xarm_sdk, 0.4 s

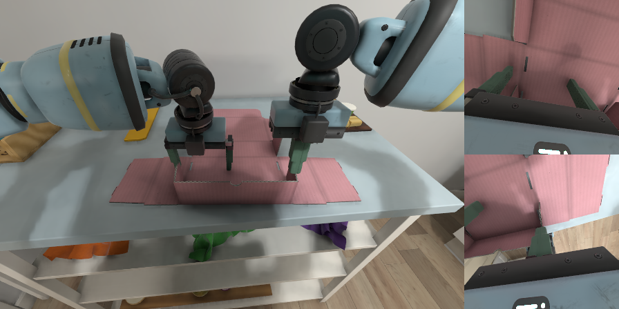R 500 -121 82, -9 0 -100, -1 -100 0, 0. L 566 68 25, 12 0 -99, -1 -100 0, 110. Base. Head 0 40. Camera 232 0 333, 77 0 -64, 0 -100 0
right.set_servo_cartesian([500.0, -120.8, 81.8, -179.9, 5.0, -0.4])
right.set_gripper_position(0)
left.set_servo_cartesian([566.1, 67.7, 24.9, 179.8, -7.0, -0.6])
left.set_gripper_position(850)
base.move(0.0, 0.0, 0.0)
head.move(-0.1, 39.7)

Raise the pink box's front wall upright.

right.set_servo_cartesian([498.8, -120.9, 78.0, -180.0, 5.1, -0.4])
left.set_servo_cartesian([562.0, 101.9, 24.3, 180.1, -27.7, -0.6])
base.move(-0.2, 0.1, 0.0)
